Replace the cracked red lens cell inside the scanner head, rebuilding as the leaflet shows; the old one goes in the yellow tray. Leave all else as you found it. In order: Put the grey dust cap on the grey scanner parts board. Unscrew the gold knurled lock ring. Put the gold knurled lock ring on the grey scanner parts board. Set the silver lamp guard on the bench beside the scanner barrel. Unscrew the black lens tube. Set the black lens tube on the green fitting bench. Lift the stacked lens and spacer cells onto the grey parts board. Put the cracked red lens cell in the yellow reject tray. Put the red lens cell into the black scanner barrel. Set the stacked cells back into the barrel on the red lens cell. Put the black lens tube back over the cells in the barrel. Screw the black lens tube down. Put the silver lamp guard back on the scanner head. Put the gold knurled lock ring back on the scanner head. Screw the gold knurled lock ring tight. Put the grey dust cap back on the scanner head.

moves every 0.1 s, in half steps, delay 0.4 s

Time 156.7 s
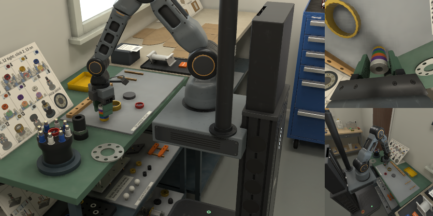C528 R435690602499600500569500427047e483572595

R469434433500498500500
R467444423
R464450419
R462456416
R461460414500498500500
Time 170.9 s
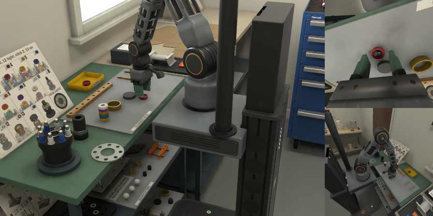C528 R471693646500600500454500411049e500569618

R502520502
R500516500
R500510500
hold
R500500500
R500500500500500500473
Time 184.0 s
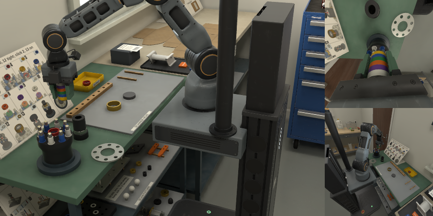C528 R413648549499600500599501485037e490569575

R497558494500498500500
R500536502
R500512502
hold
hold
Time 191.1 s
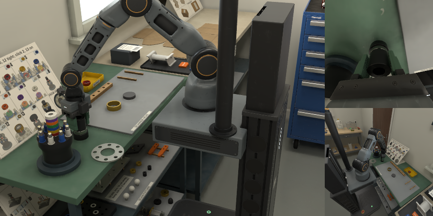C528 R417691576500600500559500581046e475580582

R496406491500478500500
R497396482500472500500
R493398473500468500500
R489402461500466500500
R487406454500464500500
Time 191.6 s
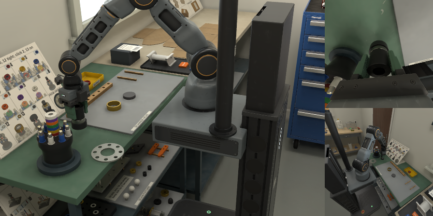C528 R417677576500600500556500583046e482573583

R485412444500464500500
R484420436500464500500
R481430424500464500500
R478440417500464500500
R477458411500468500500
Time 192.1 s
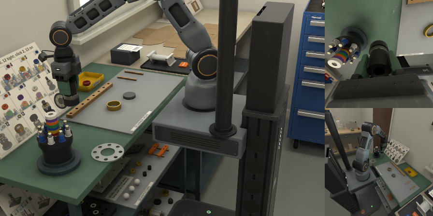C528 R415649567499600500528500596046e492567581

R477476411498472500500
R482506428498476500500
R487532454500482502500
R494552479500490502500
R499556494
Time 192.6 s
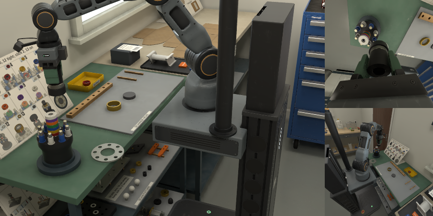C528 R409631546499600501495499600046e489570573

R500538500
hold
hold
hold
R500502502
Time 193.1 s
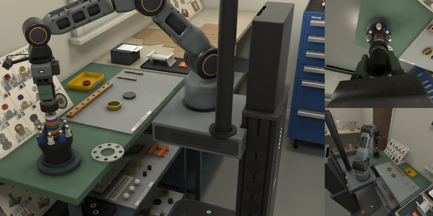C528 R407640534499600501481499598046e484575567

R501504504
R501512504
R500522502
R500538500
R500550500
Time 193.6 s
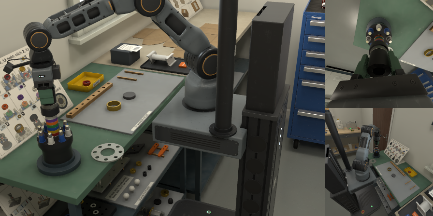C528 R407642534498600501481499598046e483576567

R500554500
R500550500
R500540500
R500526502
R500510502
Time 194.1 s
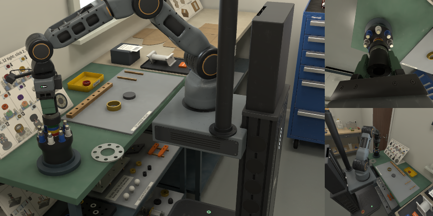C528 R406652535499600501481499598046e482577567

hold
hold
R502502498
R502506498
R500514498
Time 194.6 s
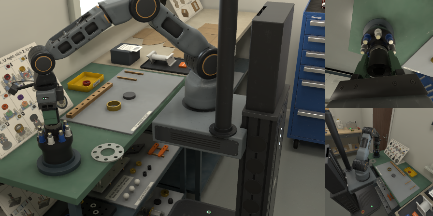C528 R406660535498600500481499598046e480579566

R500516500
R500510500
hold
hold
R502504502500516500500
R502504502500536500500
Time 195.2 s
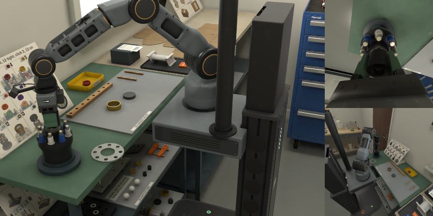C528 R406662534498600500481500598046e479580565

R502504502500568500500
R502504500500596500500
R502504500500608500500
R502504500500610500500
R502504500498610500500
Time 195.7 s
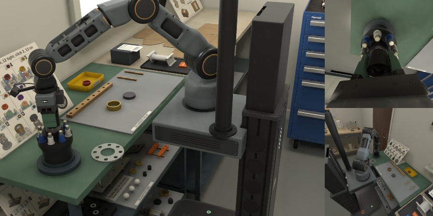C528 R406662534498600500494500600046e479580565

R502504500498610500500
R502504500498612500500
R502504500498612500500
R502504500498610500500
R502504500500610502500
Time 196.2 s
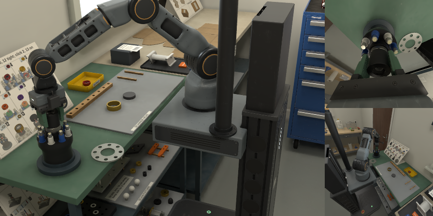C528 R406662534499600501579501561046e479580565

R500504500500612502500
R500504500500612502500
R500504500500610502500
R500504500500610502500
R500504500500610502500
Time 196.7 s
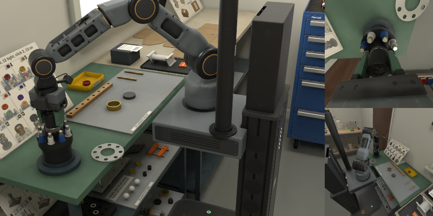C528 R407662534499600500593501462046e479580565

R500504500500612502500
R500504500500612500500
R500504500500610500500
R500504500500610500500
R500504500500612500500
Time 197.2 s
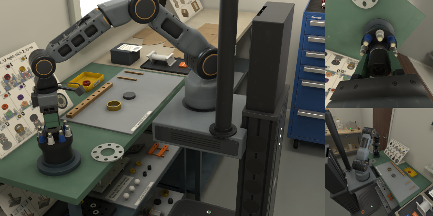C528 R407662534499600500514500401046e479580565

R500504500500612500500
R500504500500610500500
R500504502500610502500
R500504502500612502500
R500504502500612502500
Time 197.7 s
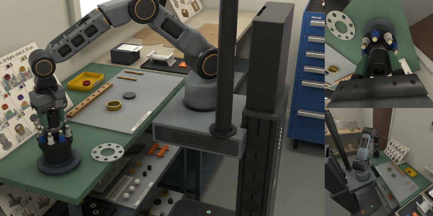C528 R407662534499600500421499439046e479580565

R500506502500602502511
R500506502500564502500
R502506502500524502500
hold
R500502500
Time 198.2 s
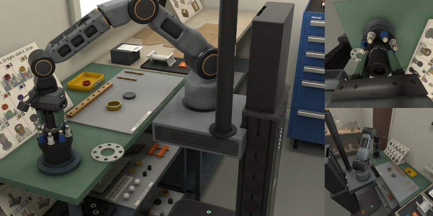C528 R406662534499600500407499538046e479581565

R500498500500500500500
R500498500500492500500
R500500500500456500500
R500500500500418500500
R500500500500400500500
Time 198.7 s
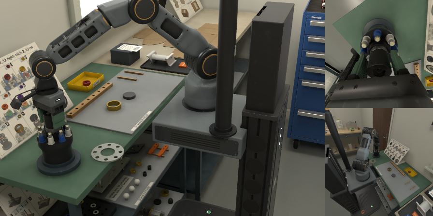C528 R407663534499600500422499562057e479580565

R500500500500396500500
R500500502500396500500
R500500502500396500500
R500500500500396500500
R500500500502396500500
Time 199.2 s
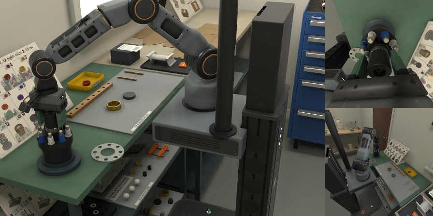C528 R407663534499600500401499515057e479580565

R500500500502394500500
R500500500500394500500
R500500500500396500500
R500500500500396500500
R500500500500396500500
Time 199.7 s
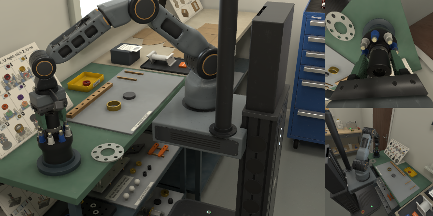C528 R407663534499600500434499425057e479580565

R500500500500396500500
R500498500502396500500
R500498500502396500500
R500500500500396500500
R500502502500396500500
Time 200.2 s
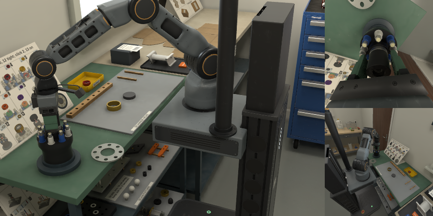C528 R407663534498600500528500404057e479580565

R500500502500396500500
R500500500500396500500
R500500500502396500500
R500500500502396500500
R500500500500396500500
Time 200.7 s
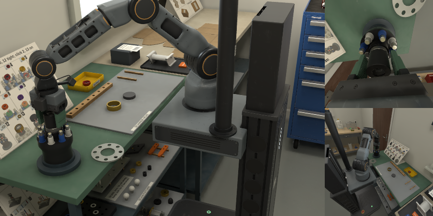C528 R407663534498600500596501471057e479580565

R500500500500396500500
R500498500500396500500
R500500500500396500500
R500500502500396500500
R500500502500402500500
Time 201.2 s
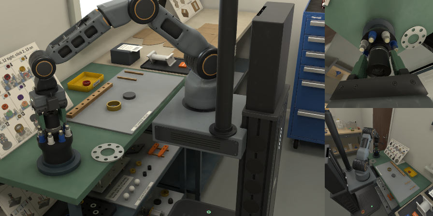C528 R407663534499600500576501564057e479580565

R500500500500440500500
R500500500500480500500
hold
R500498500500500500475
hold
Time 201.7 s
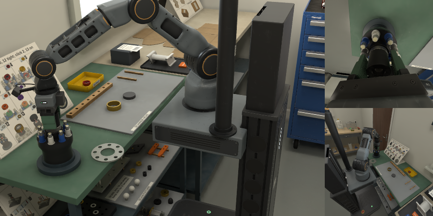C528 R407663534499600500489500599057e479580565

R500500500
hold
hold
hold
hold
